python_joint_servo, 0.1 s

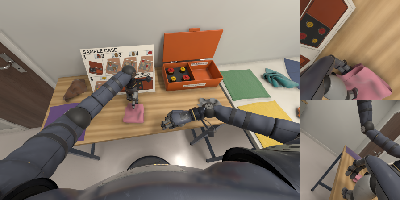R joints 15 63 -58 110 130 -40 -100, 310 -130 919, 0 50 -87, -1 87 50, 28, tips 15 25 124, 24 69 125, 6 68 125, -10 40 66, -21 39 60. L joints 48 5 -56 61 46 -99 31, 481 38 889, -73 16 -67, -65 14 75, 28, tips 15 -25 124, 24 -69 125, 6 -68 126, -10 -40 66, -21 -39 59. Torso joints 827. Base. Head -8 58. Camera 118 -10 1524, 52 -7 -85, -14 -99 0
right.servo_j([0.267, 1.096, -1.005, 1.921, 2.260, -0.701, -1.737])
right.gripper.move(0.028)
right.move_thumb(0.015, 0.025, 0.124)
right.move_index(0.024, 0.069, 0.125)
right.move_middle(0.006, 0.068, 0.125)
right.move_ring(-0.010, 0.040, 0.066)
right.move_little(-0.021, 0.039, 0.060)
left.servo_j([0.836, 0.089, -0.982, 1.063, 0.809, -1.732, 0.547])
left.gripper.move(0.028)
left.move_thumb(0.015, -0.025, 0.124)
left.move_index(0.024, -0.069, 0.125)
left.move_middle(0.006, -0.068, 0.126)
left.move_ring(-0.010, -0.040, 0.066)
left.move_little(-0.021, -0.039, 0.059)
torso.move(0.827)
base.move(0.000, 0.000, 0.000)
head.move(-0.139, 1.013)

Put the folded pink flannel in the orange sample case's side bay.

right.servo_j([0.266, 1.096, -1.005, 1.922, 2.260, -0.700, -1.737])
right.move_index(0.023, 0.069, 0.125)
right.move_middle(0.006, 0.069, 0.125)
left.servo_j([0.862, 0.070, -0.979, 1.020, 0.803, -1.716, 0.529])
left.gripper.move(0.029)
left.move_thumb(0.015, -0.025, 0.125)
left.move_index(0.023, -0.069, 0.126)
left.move_middle(0.006, -0.069, 0.126)
